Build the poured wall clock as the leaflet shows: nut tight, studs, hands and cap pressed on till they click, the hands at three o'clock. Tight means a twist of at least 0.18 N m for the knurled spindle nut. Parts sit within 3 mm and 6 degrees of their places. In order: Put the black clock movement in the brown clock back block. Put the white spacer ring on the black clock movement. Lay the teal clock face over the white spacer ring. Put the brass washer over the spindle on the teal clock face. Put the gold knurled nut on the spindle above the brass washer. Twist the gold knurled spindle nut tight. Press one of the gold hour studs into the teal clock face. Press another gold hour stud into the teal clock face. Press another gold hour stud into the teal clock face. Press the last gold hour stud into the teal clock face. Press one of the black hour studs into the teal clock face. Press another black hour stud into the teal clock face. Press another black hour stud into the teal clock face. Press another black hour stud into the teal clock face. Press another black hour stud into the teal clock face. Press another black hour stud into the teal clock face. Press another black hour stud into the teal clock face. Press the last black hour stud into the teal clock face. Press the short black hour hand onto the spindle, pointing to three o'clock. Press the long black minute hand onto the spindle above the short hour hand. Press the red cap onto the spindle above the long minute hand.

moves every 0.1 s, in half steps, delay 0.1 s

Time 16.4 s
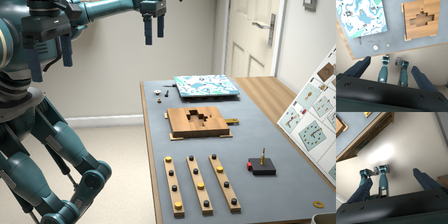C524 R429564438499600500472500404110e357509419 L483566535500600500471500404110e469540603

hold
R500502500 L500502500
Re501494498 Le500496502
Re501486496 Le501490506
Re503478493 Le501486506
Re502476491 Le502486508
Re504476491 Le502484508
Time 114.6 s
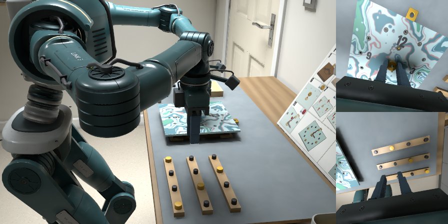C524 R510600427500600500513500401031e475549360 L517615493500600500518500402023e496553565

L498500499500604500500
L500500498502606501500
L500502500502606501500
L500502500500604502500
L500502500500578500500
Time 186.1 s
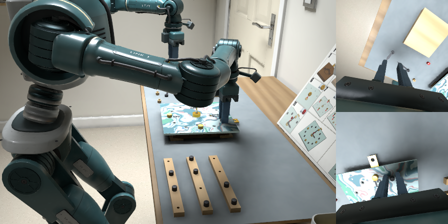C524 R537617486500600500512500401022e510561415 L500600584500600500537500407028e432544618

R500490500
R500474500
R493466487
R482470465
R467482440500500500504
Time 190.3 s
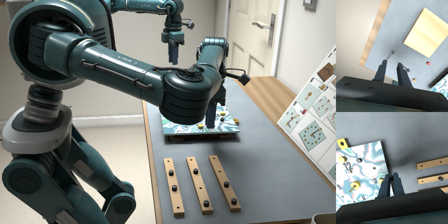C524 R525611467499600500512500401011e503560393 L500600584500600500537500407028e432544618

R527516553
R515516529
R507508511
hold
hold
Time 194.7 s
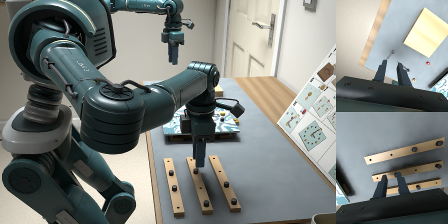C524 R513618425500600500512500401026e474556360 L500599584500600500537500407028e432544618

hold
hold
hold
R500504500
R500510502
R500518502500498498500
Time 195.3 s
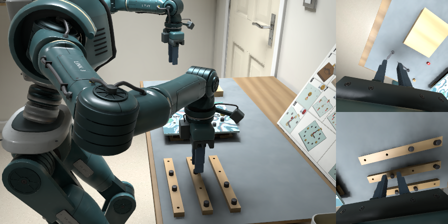C524 R513619424500600500512500401026e474556360 L500600584500600500537500407028e432544618

R500520500
R498512500500500500500
R500504500
hold
R500500500500500500483
hold
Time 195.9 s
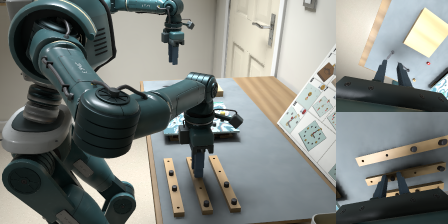C524 R513622424500600500513500401026e474557360 L500600584500600500537500407028e432544618

hold
hold
R500500500500500500496
hold
R500496500
R500484500
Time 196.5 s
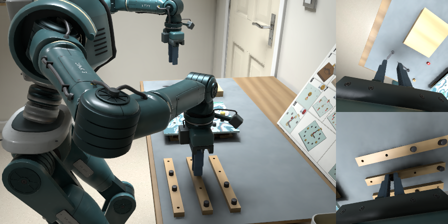C524 R513622424500600500513500401011e474557360 L500600584500600500537500407028e432545618

R499472504
R498468525
R497468550
R497474573
R494480588e568508554
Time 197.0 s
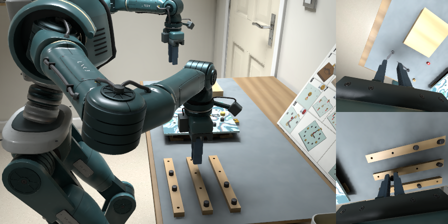C524 R513615429500600500513500401011e478556363 L500599584500600500537500407028e432544618

R494484596
R494488598
R494492596
R494496596
R493502594
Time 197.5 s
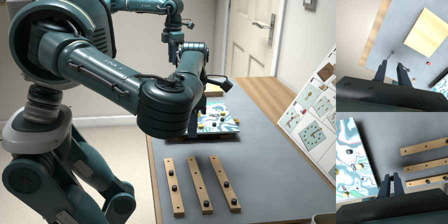C524 R511611455500600499513499401011e496560381 L500600584500600500537500407028e432545618

R492506590
R496512569
R498516544
R498512519
hold
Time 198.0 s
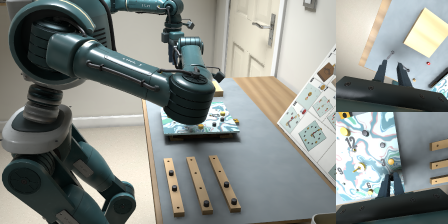C524 R510613475500600499513499401011e506563400 L500600584500600500537500407028e432545618

hold
R500500500
R499502502
hold
R498506500
R498510500
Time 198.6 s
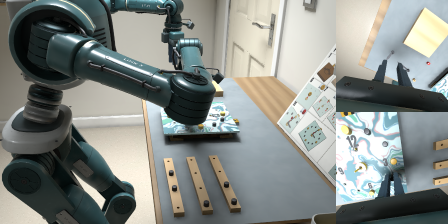C524 R509614476501600500513500401011e506564401 L500600584500600500537500407028e432545618

R500512500
R500512500
R500512500
R500512500
R500514500
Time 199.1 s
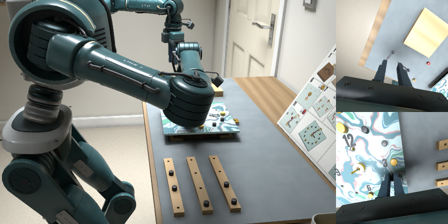C524 R509617476501600500513499401011e505565401 L500599584500600500537500407028e432545618

R500500500
hold
hold
hold
hold
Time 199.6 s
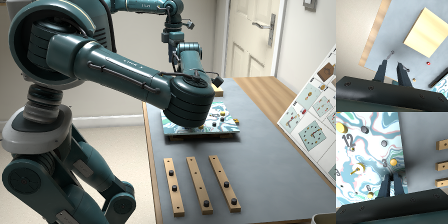C524 R509617476501600500513500401011e505565401 L500600584500600500537500407028e432545618

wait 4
R500500500500500500514
R500500500500500500511
hold
hold
R500490500
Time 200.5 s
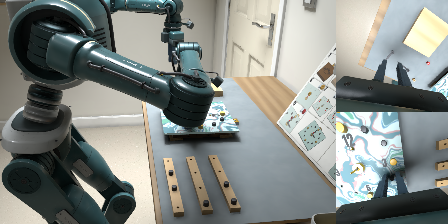C524 R509617476501600500513500401022e505565401 L500600584500600500537500407028e432545618

R500474500
R497466486
R493470463
R488480433500500500504
R481492412
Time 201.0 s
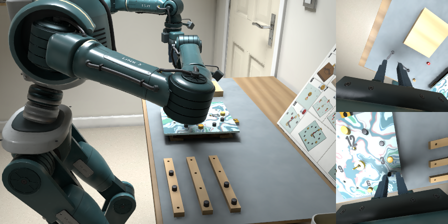C524 R508611472501600500513500401022e505562397 L500600584500600500537500407028e432545618

R479502402
R479508400
R480510400
R480512400
R479516402
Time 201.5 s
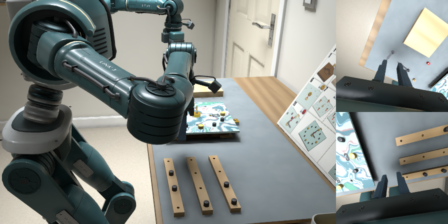C524 R503611446501600500513500401026e489559372 L500600584500600500537500407028e432545618

R479522404
R483524418
R488526441
R495520468
R497510488
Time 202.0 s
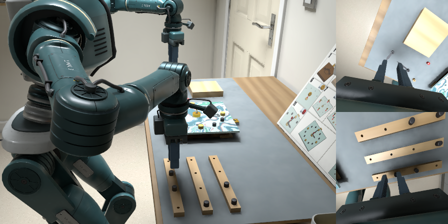C524 R498617424500600500513500401026e466553356 L500599584500600500537500407028e432545618

R500502498
hold
hold
R500506500
R500510500
R500516500
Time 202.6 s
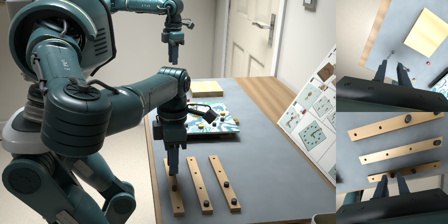C524 R498619422500600500513500401026e465553355 L500600584500600500537500407028e432545618

R500518500
R500512500
R500504500
hold
R500500500500500500483
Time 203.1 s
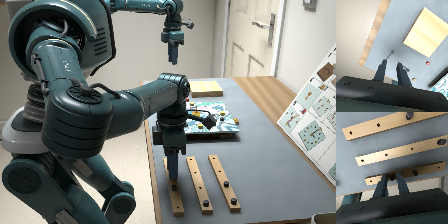C524 R498622422500600500513500401026e465554355 L500600584500600500537500407028e432545618

hold
hold
hold
R500498500
R500486500500500500497
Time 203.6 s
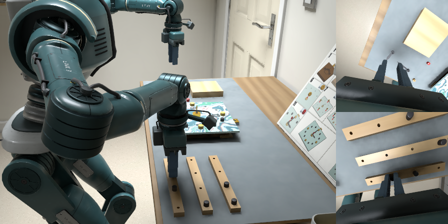C524 R498622422500600500513500401011e465554355 L500600584500600500537500407028e432545618

R501472504500500500497
R501466531500500500497
R502468561
R504474587e588520551
R506480603
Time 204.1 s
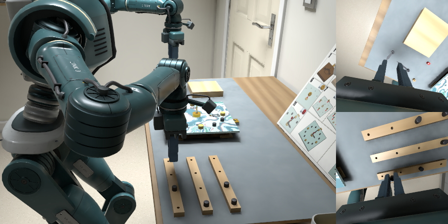C524 R498614431500600500513500401011e471555358 L500599584500600500537500407028e432545618

R507484609500500502500
R505488610
R505492610
R505496610
R505500610
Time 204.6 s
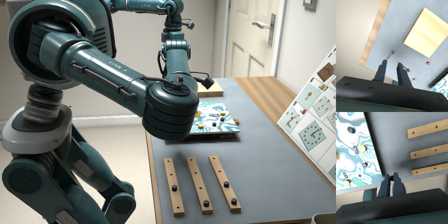C524 R500611460500600500513500401011e497562383 L500600584500600500537500407028e432544618

R504506604
R503512582
R503516555
R502512526
R500504508
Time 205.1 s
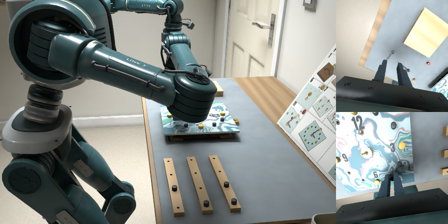C524 R501614482500600500513500401011e507566407 L500600584500600500537500407028e432544618

hold
R500500500
hold
R500502500
R500504502
R500508502
R500510500
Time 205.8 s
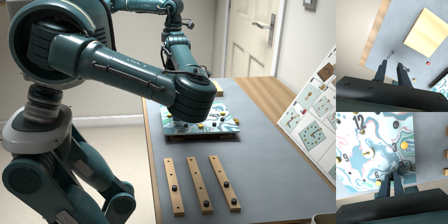C524 R501614483500600500513500401011e507566408 L500600584500600500537500407028e432544618

R500510500
R500510500
R500512500
R500512500
R500500500
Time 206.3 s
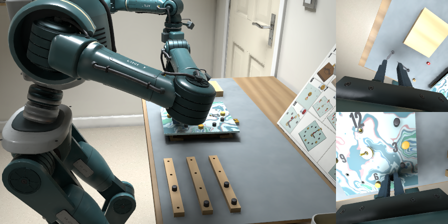C524 R501617483500600500513500401011e507567408 L500599584500600500537500407028e432544618

hold
hold
hold
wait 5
R503498497500498500500
R505498495500496500500
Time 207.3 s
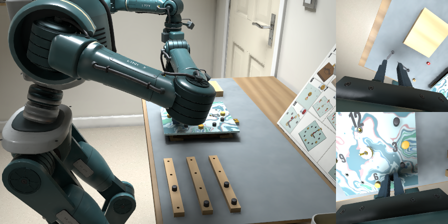C524 R501617483500600500513500401011e507568408 L500600584500600500537500407028e432544618

R505498497500496500500
hold
R502500500
hold
R502500500500500500511
hold
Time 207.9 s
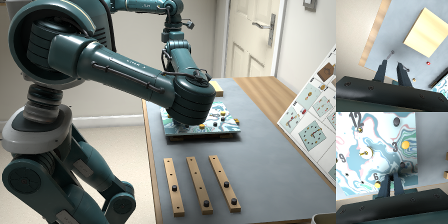C524 R501617482499600500515500401011e507567407 L500599584500600500537500407028e432544618

hold
hold
R500498500
R500482500
R499468494
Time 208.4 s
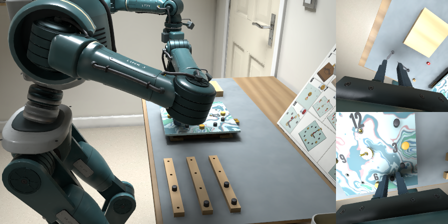C524 R502616482499600500515500401022e507567407 L500600584500600500537500407028e432544618

R498468467
R498478433500502500504
R498488406
R498496394
R496502388
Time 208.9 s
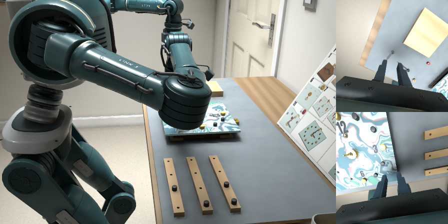C524 R501610466500600500514500401026e503563394 L500600584500600500537500407028e432544618

R498504387500502500500
R498506387
R498510387
R496512388
R498514387498502499500
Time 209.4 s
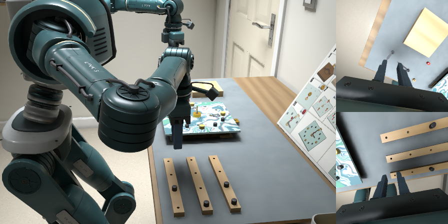C524 R501612436500600501514501401026e481557365 L500600584500600500537500407028e432544618

R498516387
R498520394
R499524416
R499524443
R499514471
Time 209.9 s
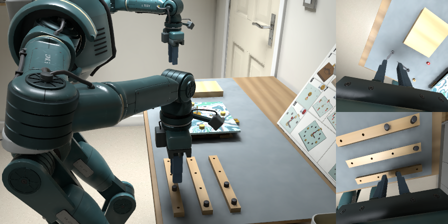C524 R500617409500600500513500401026e455548352 L500599584500600500537500407028e432544618

R500504492
hold
hold
R500506500
R500510502
R500516502
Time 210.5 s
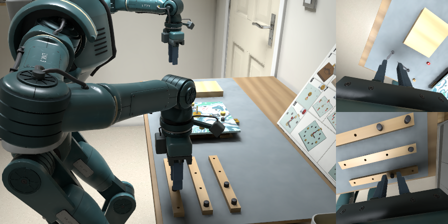C524 R500618407500600500513500401026e452547351 L500600584500600500537500407028e432544618

R500518500
R500514500
hold
R500500500
R500498500500500500483
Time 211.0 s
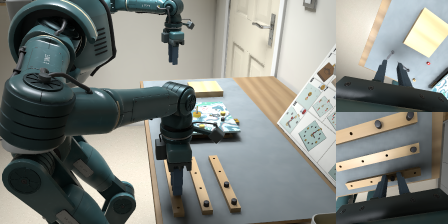C524 R500622407500600500513500401026e453548351 L500600584500600500537500407028e432544618

hold
R500500500
hold
R500498500500500500497
R500486500500500500497
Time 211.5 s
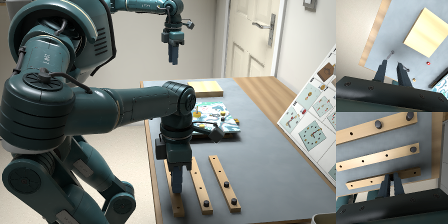C524 R500622407500600500513500401011e453548351 L500600584500600500537500407028e432544618

R499472504500500500497
R499466529
R500466560
R500472588
R500480603e598532541
